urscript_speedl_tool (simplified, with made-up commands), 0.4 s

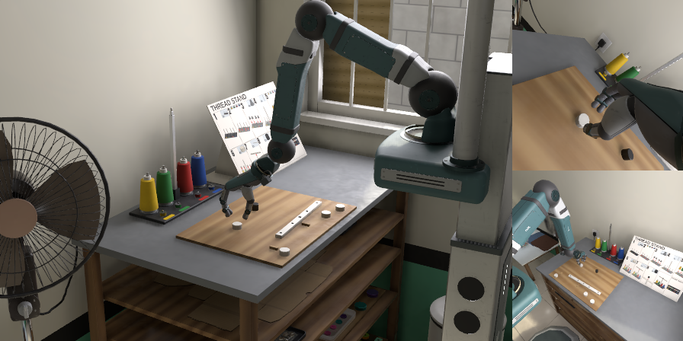R -52 793 1841, -5 100 2, -93 -6 37, 34, tips 15 22 124, 24 72 126, 6 72 125. Base. Camera 846, 0 34 94, 100 0 0

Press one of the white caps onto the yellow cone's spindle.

speedl(in_tool([0.002, -0.003, 0.003, 0.00, 0.00, -0.01]), a=5)
rq_move(163)
set_thumb([0.000, 0.000, 0.000])
set_index([0.000, 0.000, 0.000])
set_middle([0.000, 0.000, 0.000])
set_base([0.000, 0.000, 0.000])
